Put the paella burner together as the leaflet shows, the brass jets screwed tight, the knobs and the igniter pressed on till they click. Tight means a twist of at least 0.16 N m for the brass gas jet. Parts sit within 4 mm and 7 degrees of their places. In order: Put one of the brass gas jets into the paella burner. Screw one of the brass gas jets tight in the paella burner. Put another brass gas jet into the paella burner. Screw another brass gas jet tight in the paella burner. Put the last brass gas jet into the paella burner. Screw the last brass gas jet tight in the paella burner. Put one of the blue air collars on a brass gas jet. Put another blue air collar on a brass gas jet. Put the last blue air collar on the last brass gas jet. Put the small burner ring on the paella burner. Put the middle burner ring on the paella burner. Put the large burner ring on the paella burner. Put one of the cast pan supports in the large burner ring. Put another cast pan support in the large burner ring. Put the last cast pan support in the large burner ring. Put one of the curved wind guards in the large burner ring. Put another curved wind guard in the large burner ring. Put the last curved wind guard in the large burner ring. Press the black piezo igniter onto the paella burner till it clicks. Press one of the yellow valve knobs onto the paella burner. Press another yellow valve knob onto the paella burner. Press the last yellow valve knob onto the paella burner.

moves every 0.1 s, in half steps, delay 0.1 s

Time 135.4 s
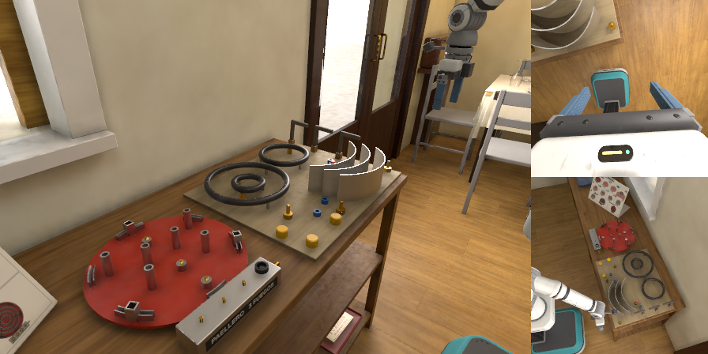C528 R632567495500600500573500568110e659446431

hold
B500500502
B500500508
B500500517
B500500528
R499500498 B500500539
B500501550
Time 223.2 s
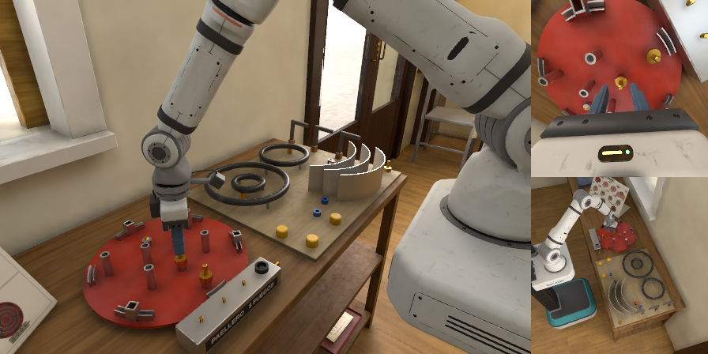C528 R453612392496600504525505403040e512481379

R566472553499492498500
R585488570499492498500
R600496583499490498500
R606498586500490500500
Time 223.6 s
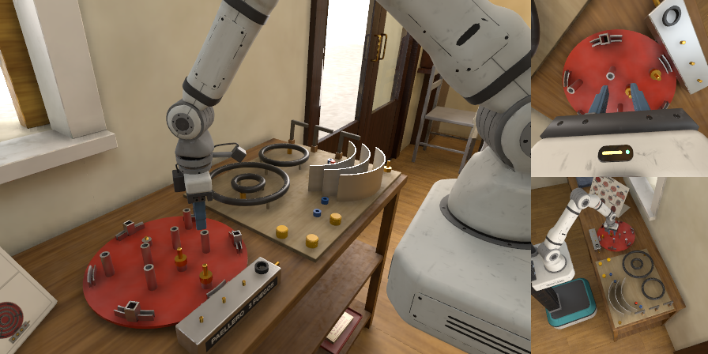C528 R466604402497600504530504405040e521471385

R609500587501490497500
R609498587501490497500
R610498589499488498500
R610500589499488498500
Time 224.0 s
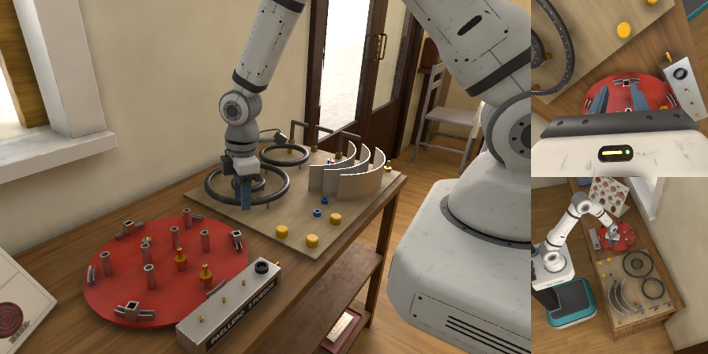C528 R488604420498600503537504407040e531466396

R610500589499490498500
R609500587501490497500
R609500587501488497500
R607500588499488498500
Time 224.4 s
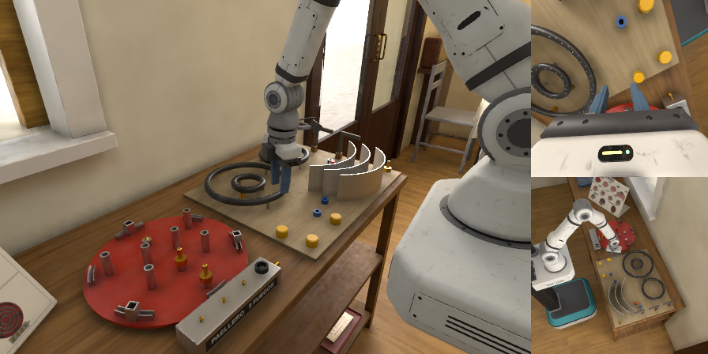C528 R511604439498600502544503410040e544463409

R608500590499490498500
R610498589499490498500
R610498589501488497500
R608500590502488499500
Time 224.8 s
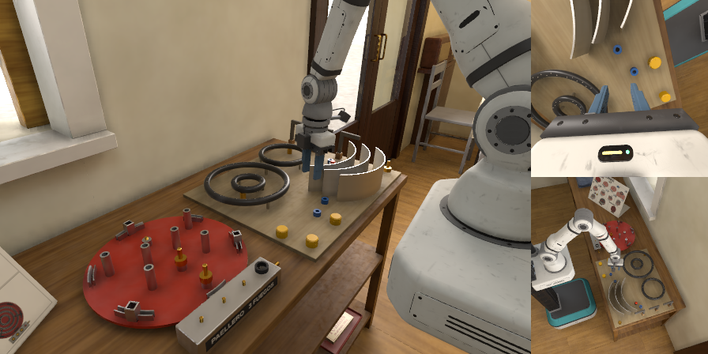C528 R533604457498600501551502414040e557463420

R608500590499490498500
R608500590499490498500
R609500592501490497500
R609500592501488497500
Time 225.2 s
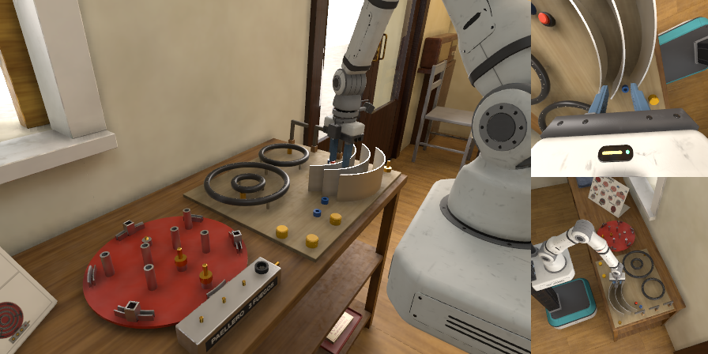C528 R556604475499600501558501418040e571465430

R608500590499488498500
R609500592499490498500
R609500592499490498500
R608502590499490498500
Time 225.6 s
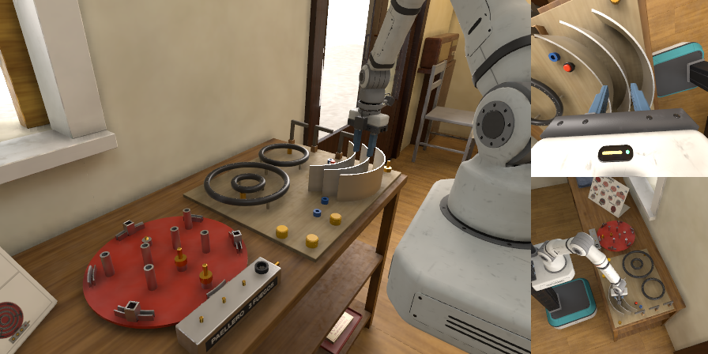C528 R578604494499600500564501423040e585471439

R601504584501490497500
R589512574502490499500
R567528556502492499500
R548544539
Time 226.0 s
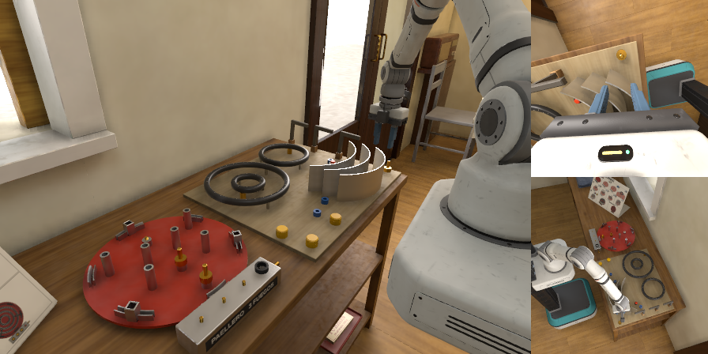C528 R599605511500600500570500428040e596480446

R526552521499498498500
R510550511
R502532504
hold
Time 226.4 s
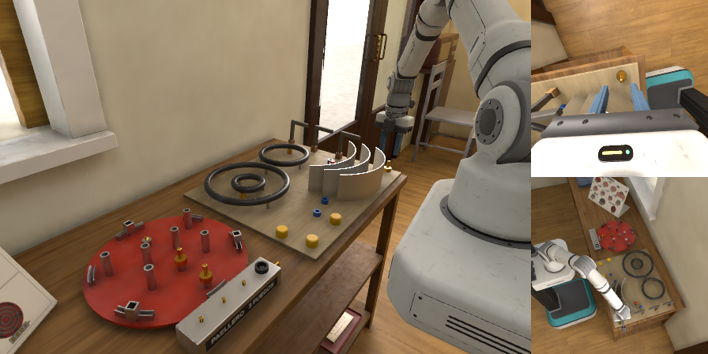C528 R606615517500600499571499430040e600490452

hold
hold
hold
R505518496503500501500
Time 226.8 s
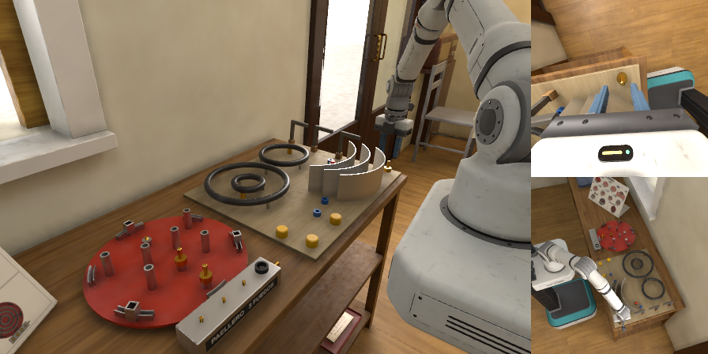C528 R606616517500600499571499430040e600491453

R509536491
R509550491
R504548498
R499546498
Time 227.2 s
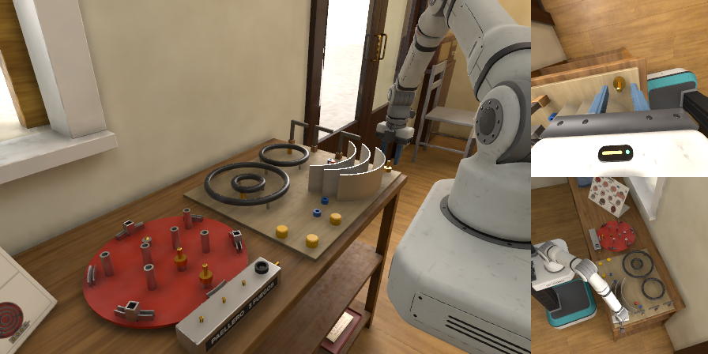C528 R607624516500600500571500430040e601494454

R498540501
R500526500
hold
hold
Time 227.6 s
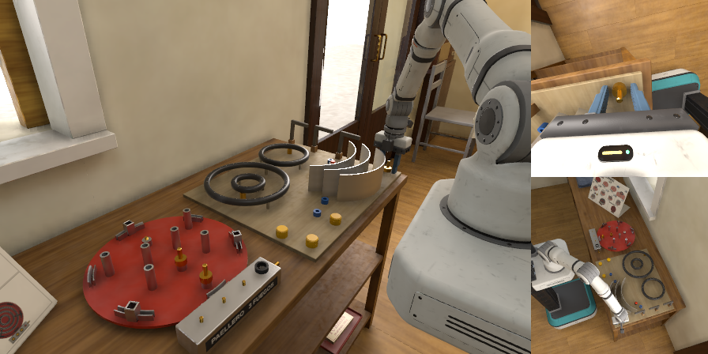C528 R607631516500600500571500430040e602500457

R500498500500500500460
R500500500
hold
hold
hold
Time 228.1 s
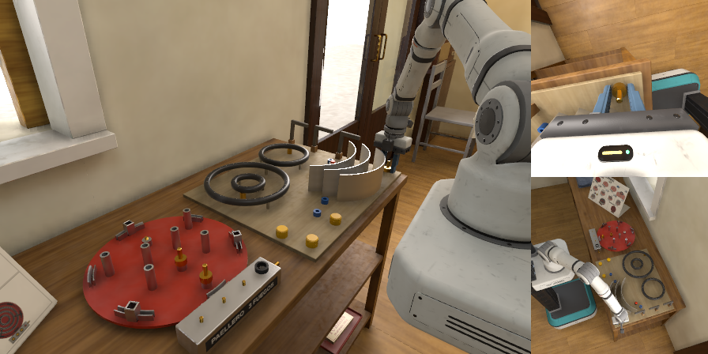C528 R607631516500600500571500430025e602500457

hold
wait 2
R500474500
R500444500
R499404498
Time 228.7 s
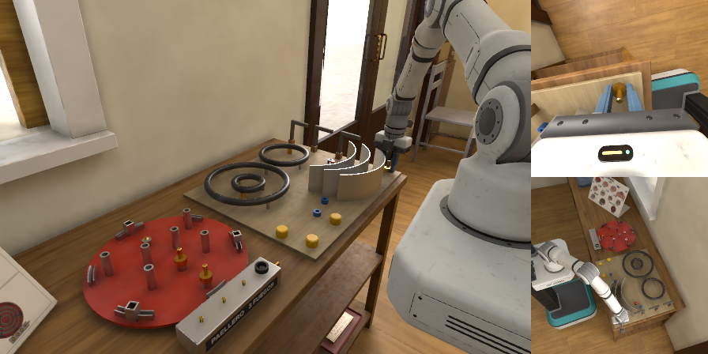C528 R607629516500600500571500430025e602499457

R496382495500498500500
R485378492500490500500
R472394483498480501500
R454424474498466501500
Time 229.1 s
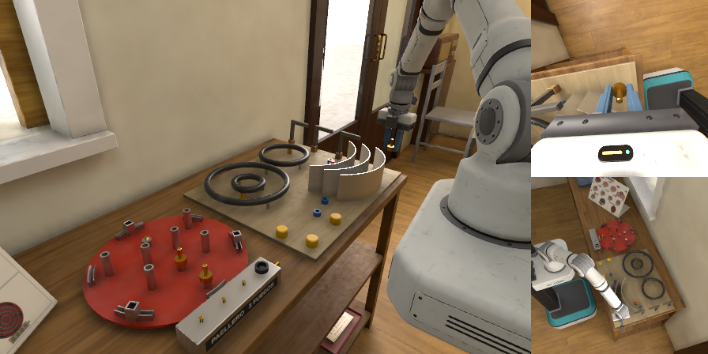C528 R606607515500600501573501432025e600484448

R436452464500454500500
R413482449500438500500
R392500439500426500500
R382510431500416500500
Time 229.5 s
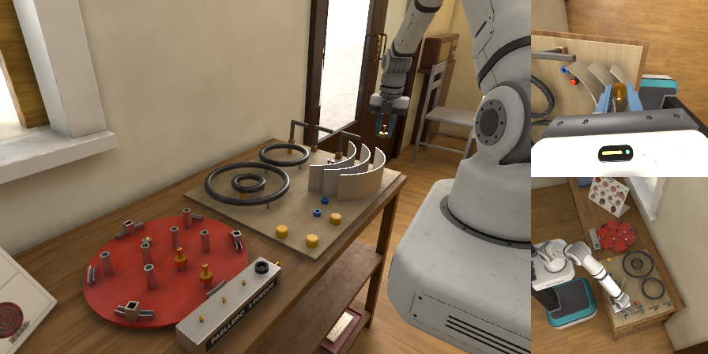C528 R593596508500600501591501458025e593473441

R377512431500414500500
R376514429498412501500
R376512429498412501500
R376514429500412500500
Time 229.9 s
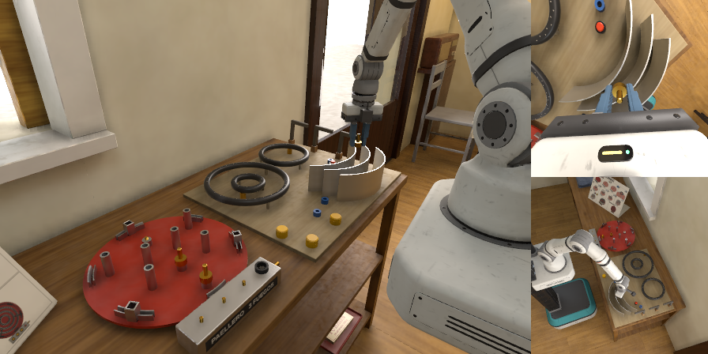C528 R568599493500600501598500519025e579468435

R376512427500412500500
R375512430498412501500
R375512430498412501500
R376514429500412500500
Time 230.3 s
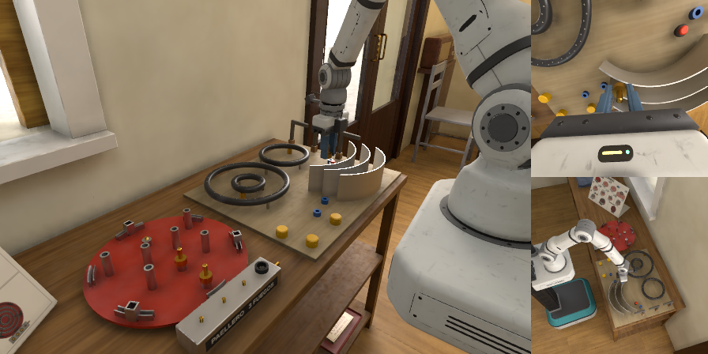C528 R542602478500600501568499573025e564467429

R376514429500412500500
R376514429498414501500
R375514430498414501500
R375514430499412503500
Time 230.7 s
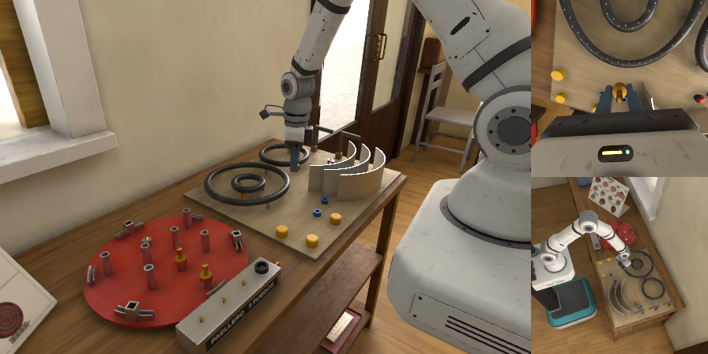C528 R517605463501600501511499599025e548469422

R375512430499412503500
R375512430500412500500
R375514430500412500500
R375514430498412501500
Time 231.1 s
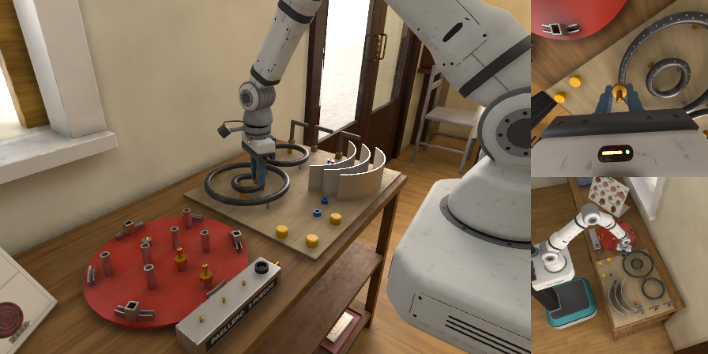C528 R491607448500600501450500587025e533474413

R376514431499412503500
R376512431499412503500
R375514430500412500500
R373514431500414500500
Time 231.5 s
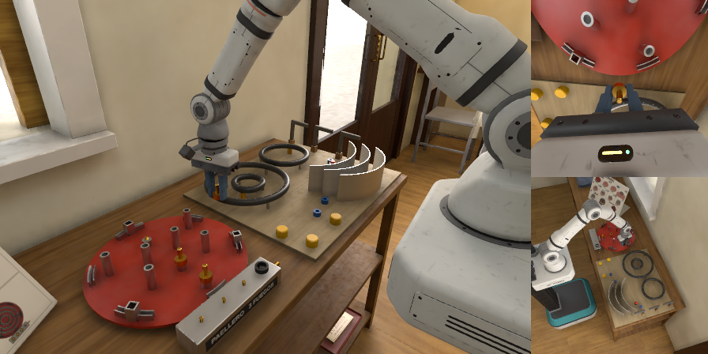C528 R465610433500600500408500540025e520482403

R376514431500414500500
R384512434499420503500
R399512442499428503500
R424512457499446503500
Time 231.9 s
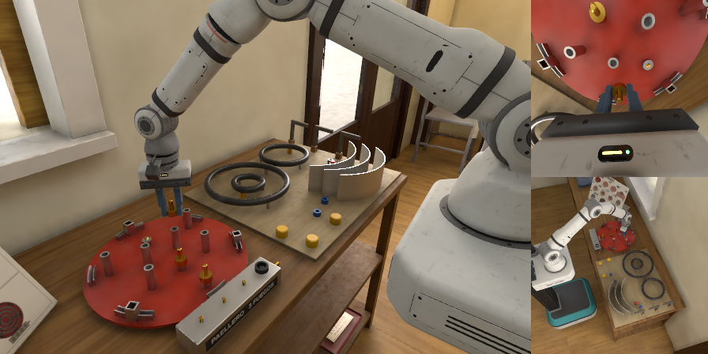C528 R440613418501600501402501480025e507496394

R448516472500462500500
R473528486500480500500
R488538494
R497528499499498503500
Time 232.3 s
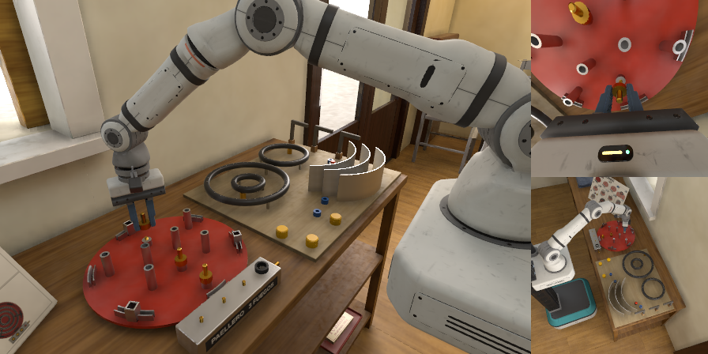C528 R428617411500600501413501452025e502506390

hold
R501498502500500500500
hold
hold
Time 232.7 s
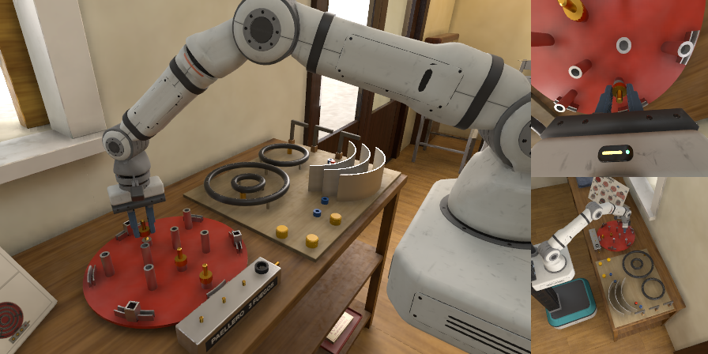C528 R427621411499600500413500451025e501509390

hold
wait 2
R500500500
R502504499
R503508501
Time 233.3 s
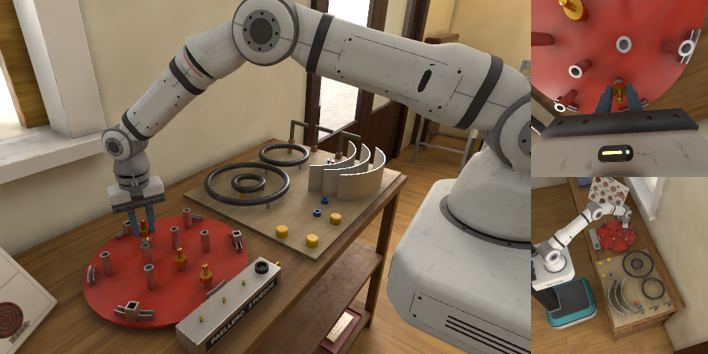C528 R427621411500600500413500451025e501509390

R503510501498500501500
R500510500
R500510500
R500510500
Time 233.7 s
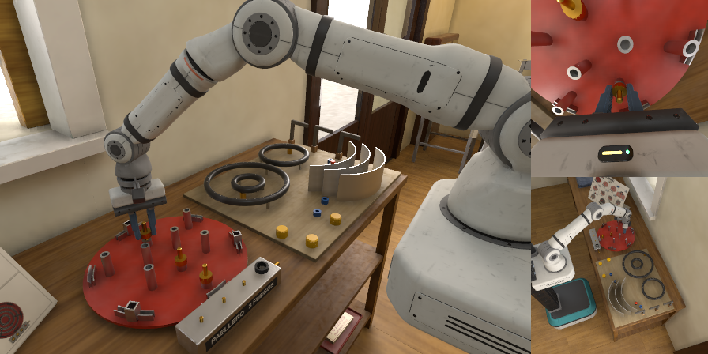C528 R428623411500600500413499451025e501510391

hold
R500504500
hold
hold
R500504500500550500500
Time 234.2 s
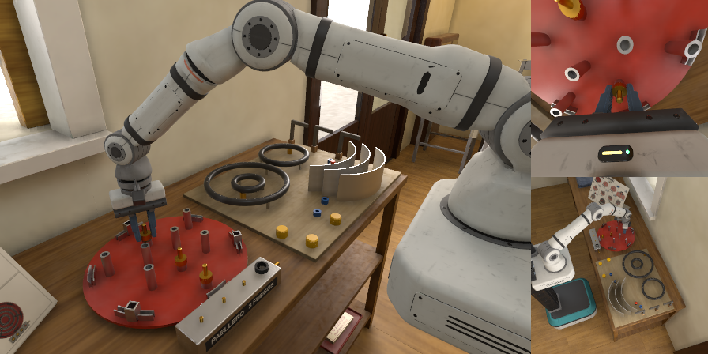C528 R427624411500600500413499451025e500511391

R500504500500598500500
R500504500500622500500
R500504500500624500500
R500504500500624500500
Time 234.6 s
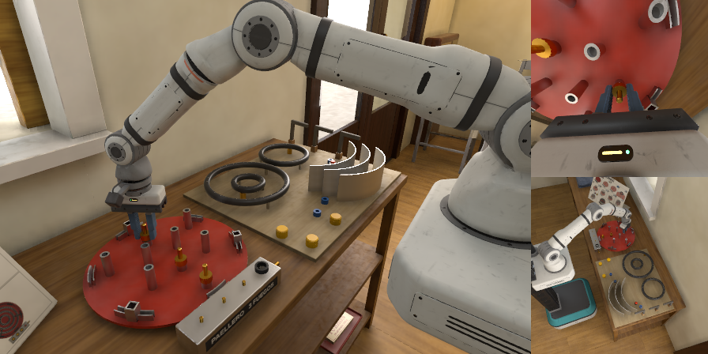C528 R427624411499600500401499514025e500511391

R500504500500624500500
R500504500500624500500
R500504500500624500500
R500504500500624500500
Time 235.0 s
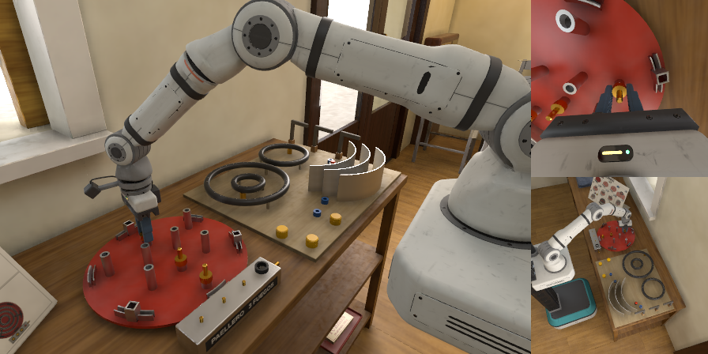C528 R428624411499600500448500585025e500511390

R500504500500626500500
R500504500500626500500
R500504500500624500500
R500504500500624500500
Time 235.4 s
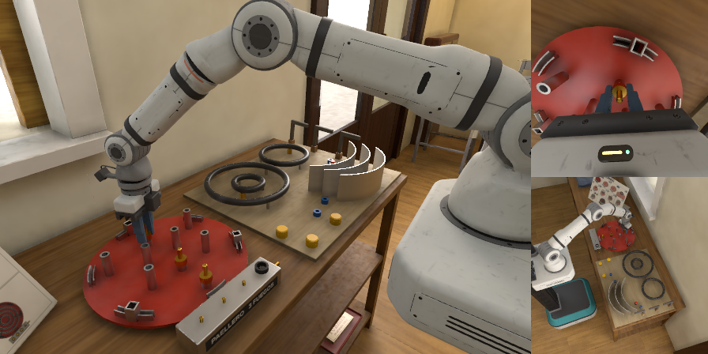C528 R428624411499600500533500594025e500511390

R500504500498624501500
R500504500498624501500
R500504500500624500500
R500504500500624500500
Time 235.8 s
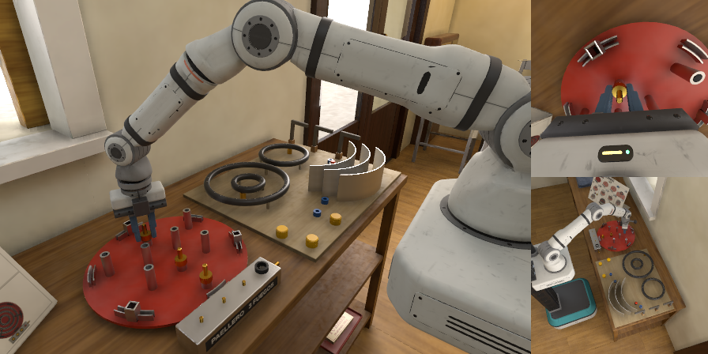C528 R427624411499600500594501535025e500511390

R500504500498624501500
R500504500498626501500
R500504500500626500500
R501504502500624500500
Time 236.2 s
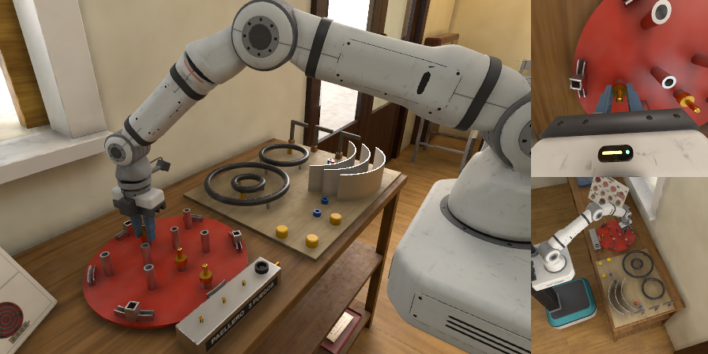C528 R427624411499600500587501450025e500511390

R501504502500624500500
R500504500500624500500
R500506500500616500515
R500506500500576500507
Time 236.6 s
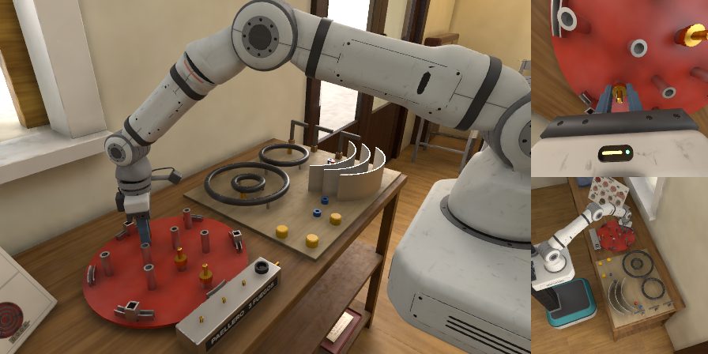C528 R427624411499600500517500402025e500511390

R500506500500532500500
hold
R500498500500492500500
R500498500500454500500
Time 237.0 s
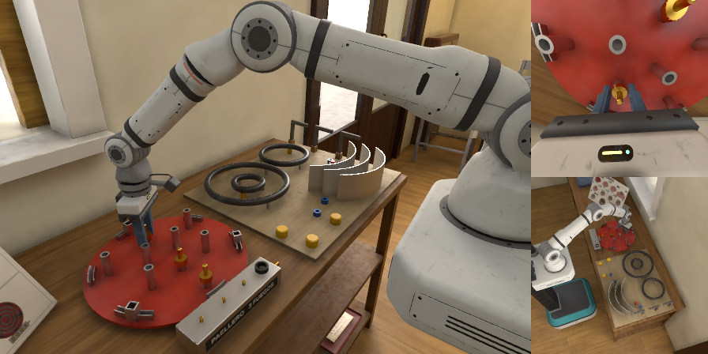C528 R427625411499600500494500400032e500512390

R500500500500412500500
R502498499500388500500
R502498499500384500500
R500500500500384500500
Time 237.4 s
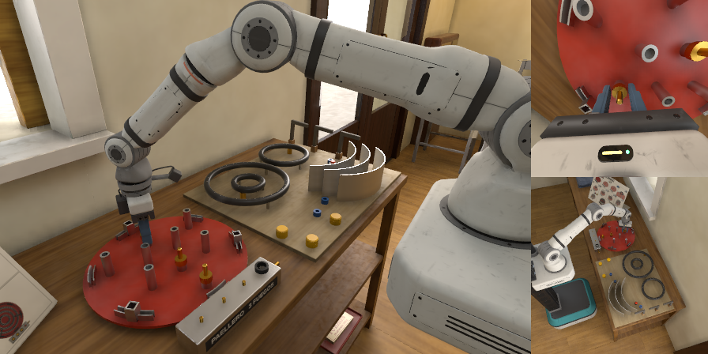C528 R427625411499600500554500416032e500512390

R500500500500384500500
R500500500500384500500
R500498500500384500500
R500500500500384500500
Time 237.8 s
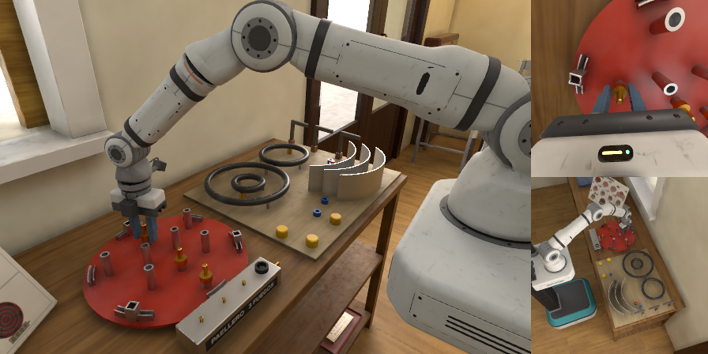C528 R427625411499600500598501483032e500512390

R500500500500384500500
R503500501500384500500
R503500501500384500500
R500498500500382500500
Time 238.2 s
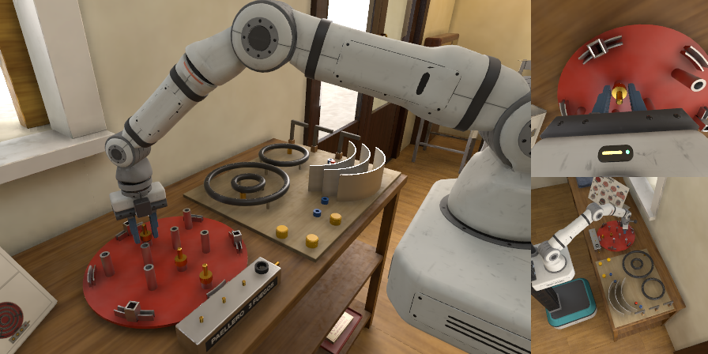C528 R428625411499600500579501561032e500512390

R500500500500382500500
R500500500500384500500
R500500500500384500500
R500498500500384500500
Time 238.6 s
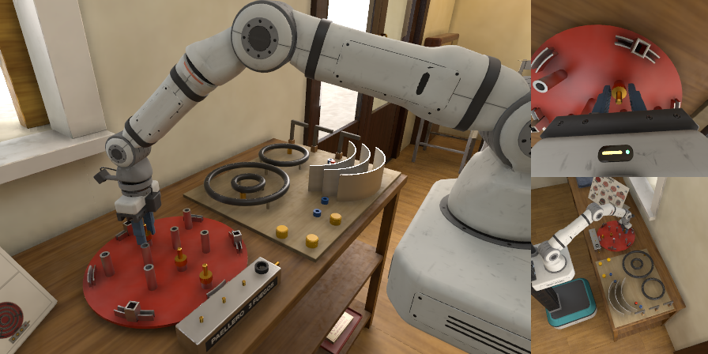C528 R427625411499600500508500600032e500512391

R500500500500384500500
R500500500501384502500
R502500499501384502500
R502498499500384500500
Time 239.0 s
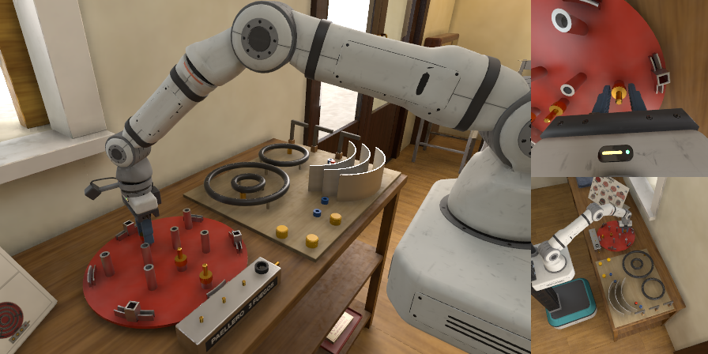C528 R427625411499600500431500573032e500512391

R500498500502384499500
R500500500500384500500
R500500500500384500500
R500500500500384500500
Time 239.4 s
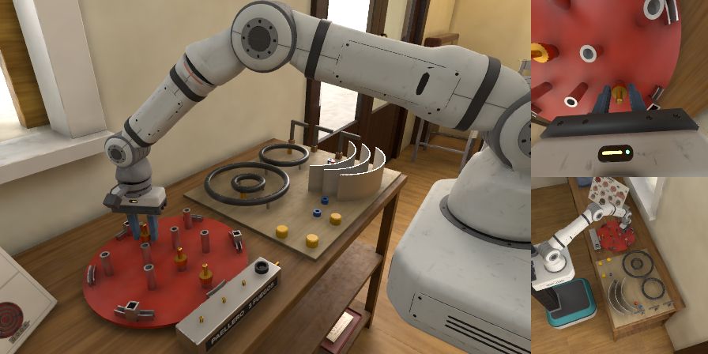C528 R428625411500600500400500498032e500512391

R500498500501384502500
R500498500501384502500
R500498500500392500468
R500500500500430500500
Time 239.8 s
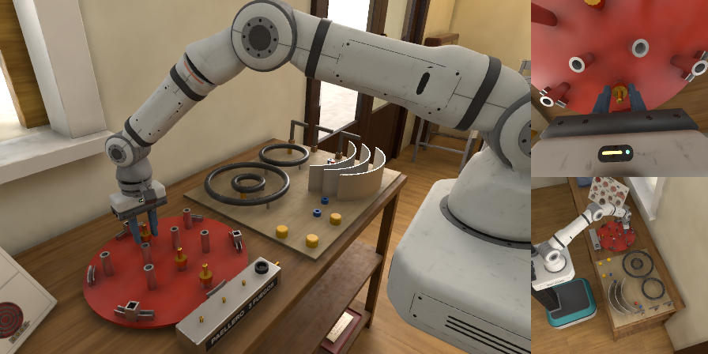C528 R427625411499600500434500425032e500511391

R500500500500472500500
R502500499
R502500499500500500500
hold
hold
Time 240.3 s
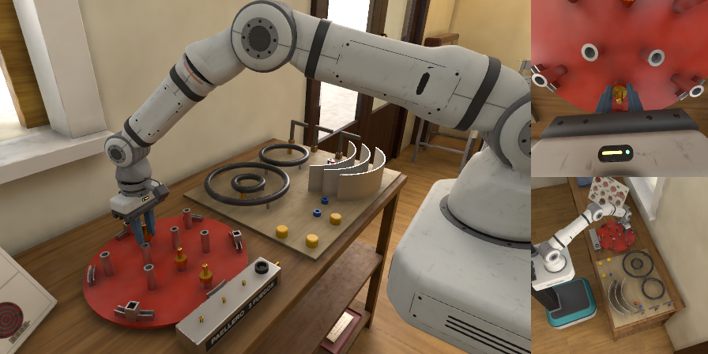C528 R427625411499600500451500413025e500512390

R502500499500546500500
R502500499500592500500
R502500499500614500500
R502500499500616500500
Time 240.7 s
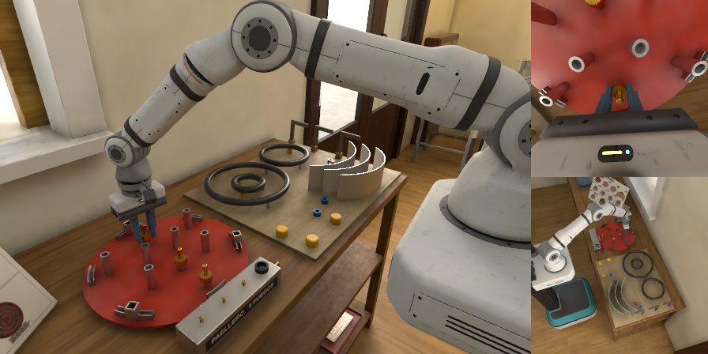C528 R427625411499600500420500440025e500512390

R502500499500618500500
R502500499500618500500
R500500500500616500500
R500500500500616500500
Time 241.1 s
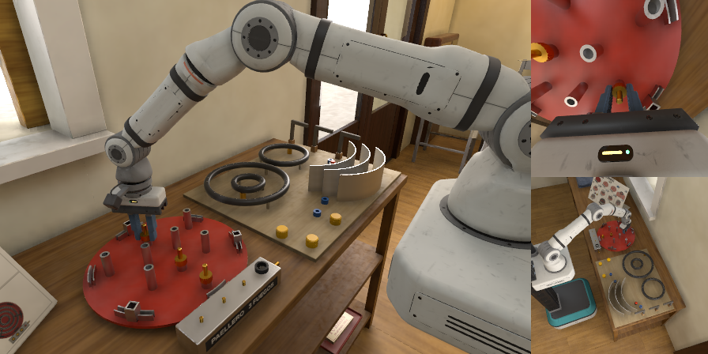C528 R428625411499600500402499519025e500512390

R500500500500616500500
R500500500500616500500
R500500500500616500500
R500500500500616500500
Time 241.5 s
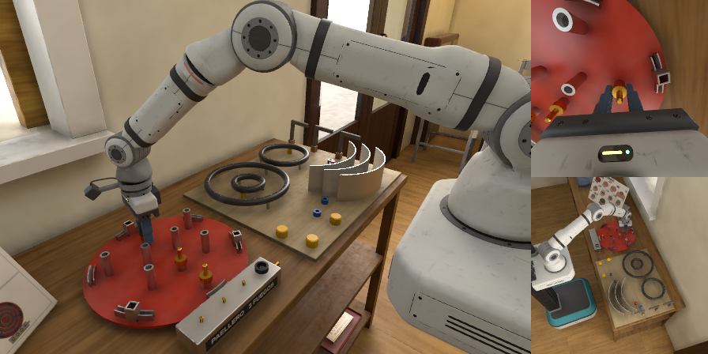C528 R428625411500600500447500585025e500512390

R500500500500616500500
R498500501500616500500
R498500501500616500500
R498500501500616500500
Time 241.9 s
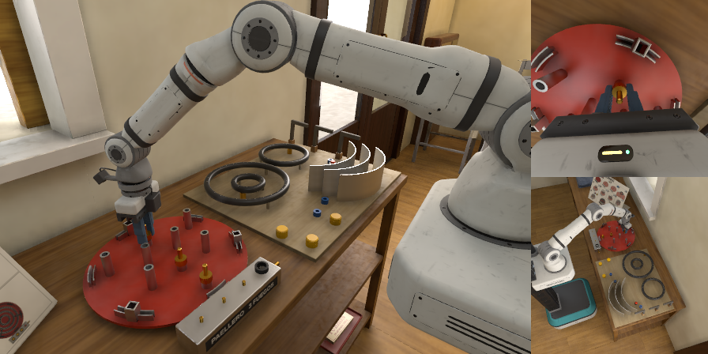C528 R428625411500600500527500596025e500512390

R498500501500616500500
R498500501500616500500
R499500503500618500500
R499500503500618500500
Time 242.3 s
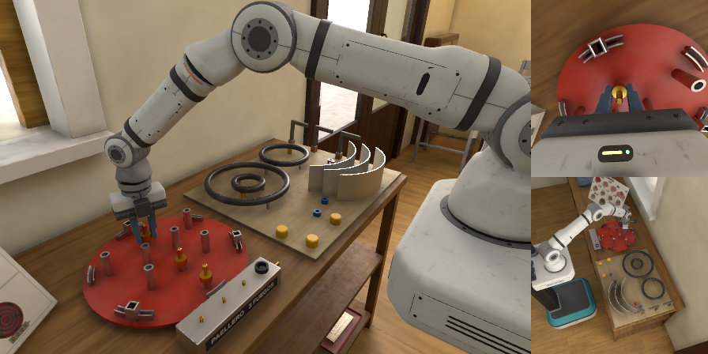C528 R428625411500600500589500545025e500512390

R499500503500616500500
R501500502500616500500
R501500502500616500500
R501500502500616500500
